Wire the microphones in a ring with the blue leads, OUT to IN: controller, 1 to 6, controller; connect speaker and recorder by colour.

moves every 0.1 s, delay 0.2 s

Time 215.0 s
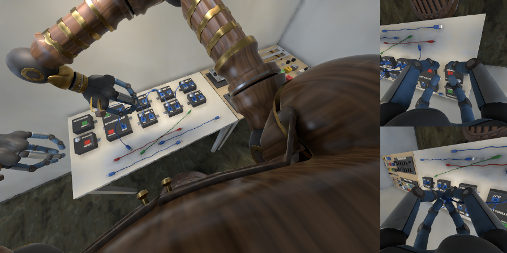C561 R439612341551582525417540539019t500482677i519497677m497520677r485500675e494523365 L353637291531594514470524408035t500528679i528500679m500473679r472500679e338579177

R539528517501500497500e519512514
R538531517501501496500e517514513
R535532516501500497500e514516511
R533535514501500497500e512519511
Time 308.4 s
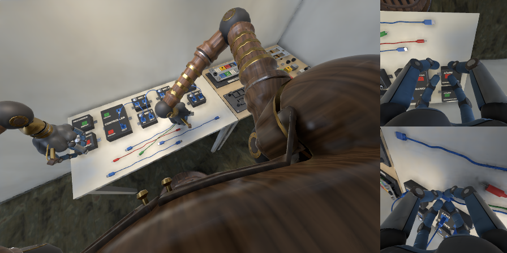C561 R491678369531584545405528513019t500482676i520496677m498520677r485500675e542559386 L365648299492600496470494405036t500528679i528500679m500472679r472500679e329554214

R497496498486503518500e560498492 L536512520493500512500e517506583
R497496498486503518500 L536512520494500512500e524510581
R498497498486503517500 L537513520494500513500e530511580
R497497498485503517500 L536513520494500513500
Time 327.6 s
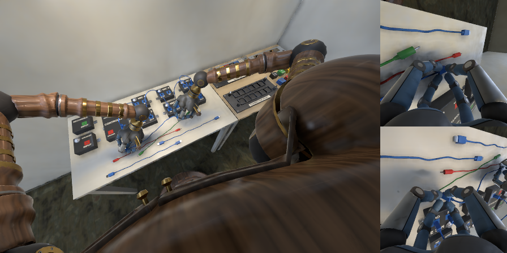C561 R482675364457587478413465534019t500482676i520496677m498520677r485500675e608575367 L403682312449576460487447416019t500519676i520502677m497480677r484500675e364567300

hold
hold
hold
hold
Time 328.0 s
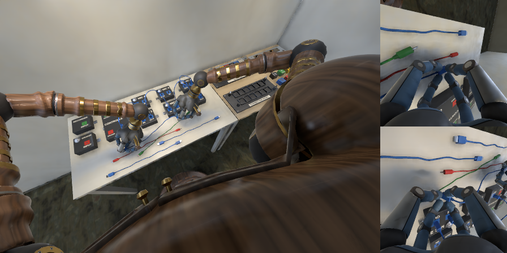C561 R482675364457587478413465534019t500482676i520496677m498520677r485500675e608575367 L402680312449576460487448416019t500519676i520502677m497480677r484500675e363566300

R500499498 L500499499
R499498495501502500500 L501496499504498499500
R498496492502505501500 L503492499509497496500
R497493487504509502500 L504487499515496492500
R496492483504512502500 L506484499520494489500e468480465
R495490480504514503500 L507481499523492487500e466481457
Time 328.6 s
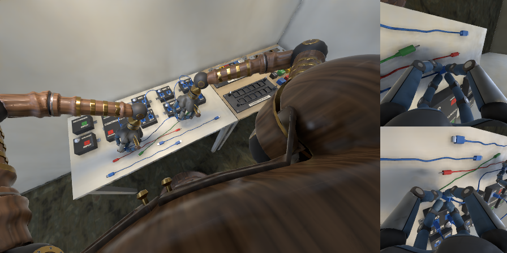C561 R481675363455587480414464537019t500482676i520496677m498520677r485500675e609575366 L403679312452580464487453412019t500519676i520502677m497480677r484500675e360564297

R494490479505515504500e513525486 L507481499524492486500e464486448
R494491480505515505500 L507482500524491485500e464495442
R493491481504515506500 L508483501523491484500e465503437
R490495486504514507500 L507489504523491482500e468512432
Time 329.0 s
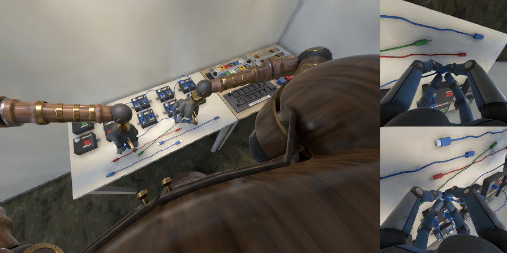C561 R479671356449586496425458551019t500482676i520496677m498520677r485500675e615580361 L407671313470595490492487401019t500519676i520502677m497480677r484500675e346556279

R486499492504514507500m502495498 L506495509522491481500e472525430
R481505498503514507500 L504504515522491481500e479541429
R478509503503514508500 L503511519522491480500e487553428
R476511506504514509500 L503514521521492479500
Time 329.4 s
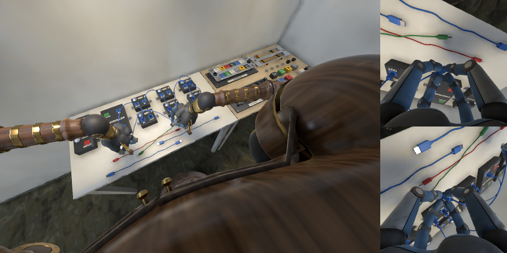C561 R476668351442581511440449561018t500482676i520496677m498520677r485500675e619602350 L411667316491598517505517402019t500519676i520502677m497480677r484500675e333561251

R476511507503514509500 L503515522520493479500
R476512507503513509500 L504516522519493479500
R477513508503512509500 L504516522518493479500
R479513506502509508500 L504516520515495483500e518547464
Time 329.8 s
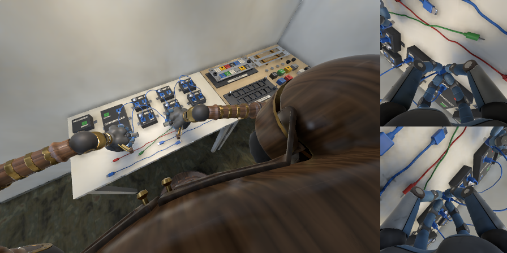C561 R464672354436571529464439571018t500482676i520496677m498520677r485500675e613627338 L414671328518585549529543415019t500519676i520502677m497480677r484500675e330585222

R482512505502506506500 L504515518511497488500e515534482
R487512504501503503500 L504513513506498493500
R492509503 L504510508
R497504501500500501500 L503505504
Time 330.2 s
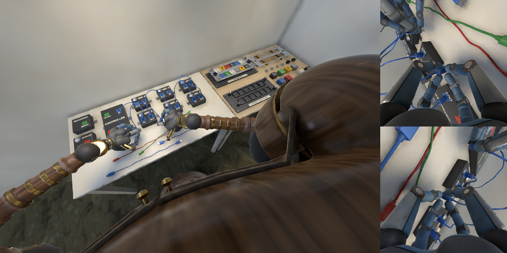C561 R455678358433563540482434573018t500482676i520496677m498520678r485500675e605643327 L416677338532566568547551428019t500519676i520502677m497480677r484500675e337605206

R499502500 L502502502
hold
hold
R501499499
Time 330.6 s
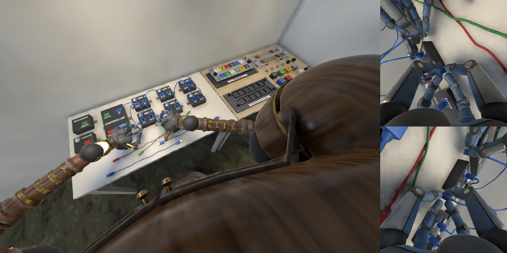C561 R452681359433562541483434573018t500482676i520496677m498520678r485500675e603646325 L416680341533564569549551429019t500519676i520502677m497480677r484500675e339610206

hold
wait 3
R502499500 L502499500
hold
hold
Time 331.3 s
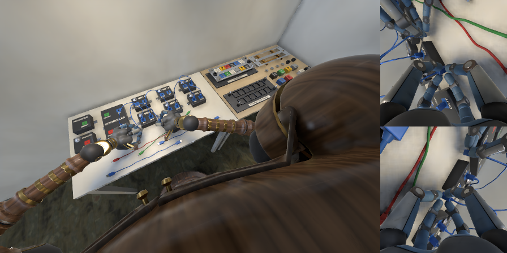C561 R452681359433562541483433573018t500482676i520496677m498520678r485500675e603646325 L416680341533564569549551429019t500519676i520502677m497480677r484500675e339610207

hold
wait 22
R500500500501500501500 L501500499
R497503501503498504500t500499500i497504499m502497498r499500501 L503503502503498501500t500501501i498498499m503502499r499500501
R495506501505496506500t500499501i498504500m502497499 L504505504505496503500r498500501
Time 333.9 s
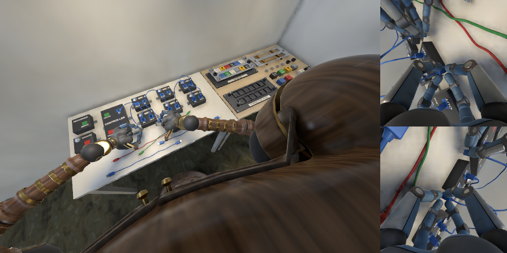C561 R452680359433562541483433573018t500482676i520496677m498520678r485500675e603646325 L417680341533564569549551429019t500519676i520502677m497480677r484500675e339610207

R495506501505496506500m503498499r498500501 L504504505504496503500t500502501i499498500m503501500
R495504501503497503500t500499501i498503499r498500501 L503502505502497502500r498500501
R497501502500499496500r499500501 L502501505497499502500m502501500r498500501
R497499502497500489500 L501499504492500503500i498498499
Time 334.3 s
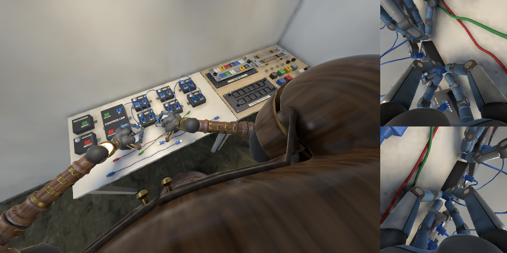C561 R450682360428555541485429569019t500481677i521497678m498520678r484500676e605646322 L418682342529562573550555433020t500520677i521502677m498480677r483500676e345620203

R497498502496500486500 L501498503488500504500i499498499
R498497501496500485500 L501497502486500504500
R499496500495500485500e470493534 L502496502485500505500m502500500
R498495499495500484500 L502496502485500505500r499500501
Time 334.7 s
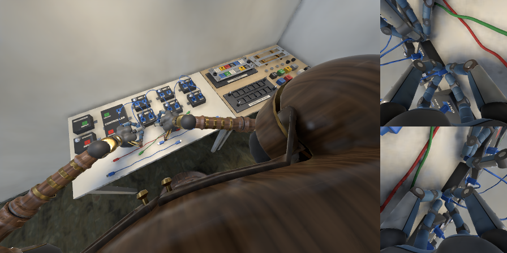C561 R449683361434565538476433570020t500480677i520497677m497519677r483500677e599644332 L418682344525570567549551429022t500521677i521503678m498480677r481500677e342617212

R498496499495500484500 L502496502487500505500
R498496499496500486500 L501496501490500504500r499500500
R499497499497500491500 L501497500494500502500
R500498499499500496500m503499500r499500500
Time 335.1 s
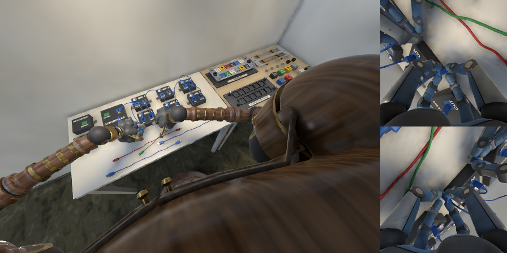C561 R449682360451581533461446575020t500480677i520497677m497519677r483500677e586641344 L418681344520584551546538420022t500521677i521503677m498479677r480500677e338607229

R500498498500500498500
Ri499503500
Ri499503500
hold
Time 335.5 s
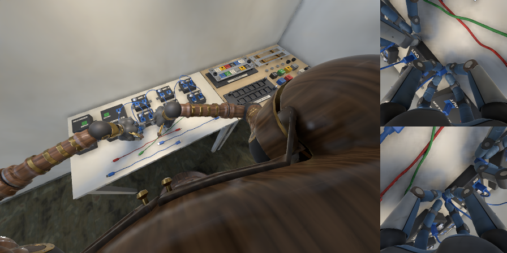C561 R449681360458585531457451576020t500480677i520497677m497520678r482500677e580640349 L418681344518587546545535418023t500521677i521502677m498479678r480500677e337604234

hold
Lt500501500
hold
hold
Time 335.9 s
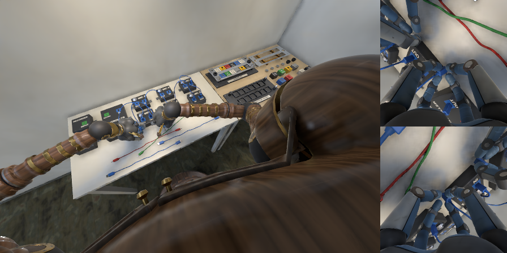C561 R449681360458585531457451576020t500480677i520497678m497520678r482500677e580640349 L418681344518587546545534418023t500521677i521502677m498479678r480500677e337604234

hold
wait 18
R504493498t500501500i497503499m503496499r502500500 L501493496t500498500i497498499m502503499r502500499
R508485497500499500500t500502499i495503498m503495498r504500499 L501485493500501500500i496498499m502504498r503500499e495488498
R512473495499498500500 L503474489500503499500t500497499i495498498m501505497r504500498e492479497
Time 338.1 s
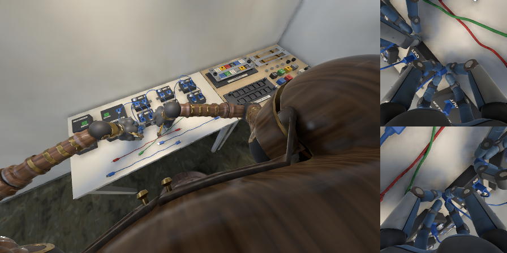C561 R449681360458585531457451576020t500480677i520497678m497520678r482500677e580640349 L418680344518587546545534418024t500522677i521502677m498479678r480500677e337604234

R516463493499496499500 L506464488501504499500e491473498
R521459496499494498500r501500499 L515460493501506499500e492474506
R527460502498493498500m503495497 L523461500501509499500
R535467510498491499500 L533467509501510498500m503504499
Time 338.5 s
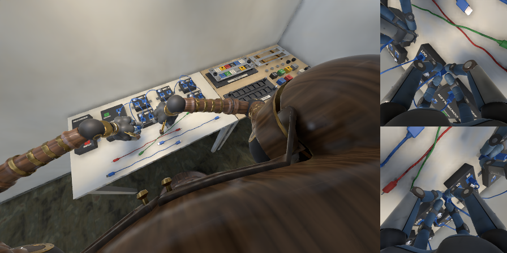C561 R454670358457586529454452575018t500482677i520497678m497519678r485500676e584636351 L420670340521586546543535416020t500519677i520502677m498480677r483500675e334596232

R542473516498490499500e546468498 L540474515501511498500e505489539
R547477521498490498500 L545479519502512498500e509492545
R549479523498489498500 L547480521503511497500e513495546
R549480523498489499500 L547481522503511497500e515497545
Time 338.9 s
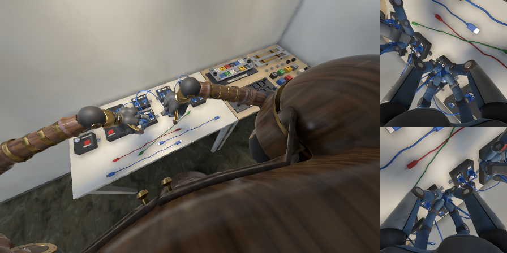C561 R470654362456588520442455568017t500482677i520497678m497519677r486500675e598624353 L435654344531585544529535411019t500519676i520503677m497480677r484500675e334589244

R548480523498489499500 L546481521504512497500e517496543
R547480523497489499500 L545481521504512497500e518496541
R545479524497489500500 L544480523504511497500e519498539
R541477527498489500500 L539477526505511496500e520494536
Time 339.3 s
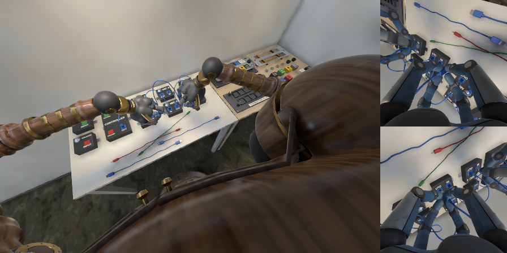C561 R491646372455589510431458559017t500482676i520497678m497519677r486500675e619610345 L456646354542581541514539409019t500519676i520503677m497480677r484500675e340586264

R535475531498489500500 L532475530505511496500e518492531
R525473536498490500500e501483508 L523474535505510496500e516492526
R515474540499491501500e492485517 L513475539505509496500e515492522
R503480544499493501500e485484526 L501480542505507497500e513495518
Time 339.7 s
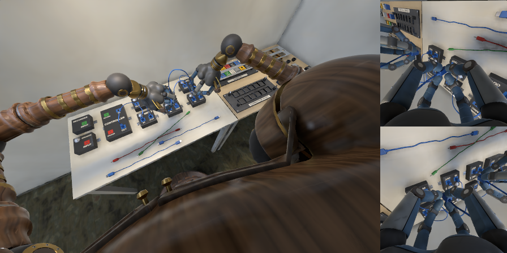C561 R508635385454589499422460548017t500482676i520497678m497519677r486500675e630599339 L473636367552577537500544410019t500519676i520503677m498480677r484500675e348583281

R493486546500495500500e478485531 L491486545504505498500e512500515
R483493547e471488534 L482493547e511503513
R476497548e466490535 L476497547e512504513
R474499548e464492534 L475500547e514506513
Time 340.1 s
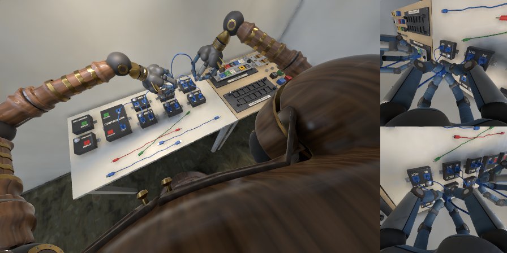C561 R509628402453588493418459540017t500482676i520497678m497519677r486500675e625592349 L474629384558573536493548413019t500519676i520503677m498480677r484500675e354580289

R474501547e463492531 L475501547e517506516
R477508541e465497526 L478507542e518508516
R481517534e469503520 L481515535e518511514
R486530524e476512511 L486529523e515518509
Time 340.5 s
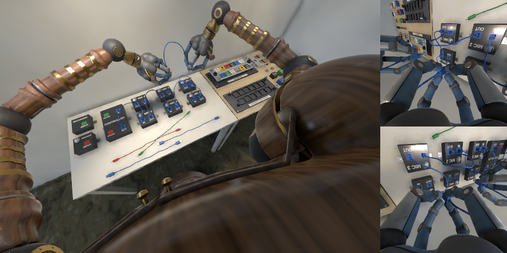C561 R497628426453588492418460540017t500482676i520497678m497519677r486500675e610587363 L462629408559573536493548413019t500519676i520503677m498480677r484500675e361581295

R491542515e482519505 L491540514e514524505
R494549508e486525500 L495547508e513527503
R497550504e489526498 L497548504e513527501
R498545502e490523497 L498542502e512524501
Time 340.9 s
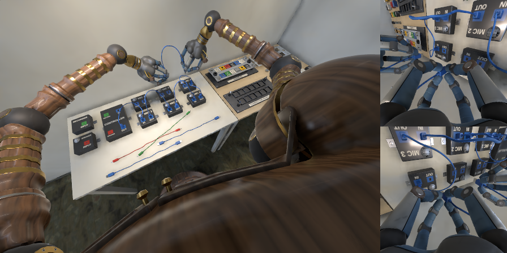C561 R492642437453588492418459540017t500482676i520497678m497519677r486500675e600591368 L457643418559573536493548413019t500519676i520503677m498480677r484500675e367588299

R498536501e491518498 L498534500e511520501
R499525499e492513499 L499525499e509515501
R499517498t500501500e494509499 L499517498e507510501
R500510499 L500509498
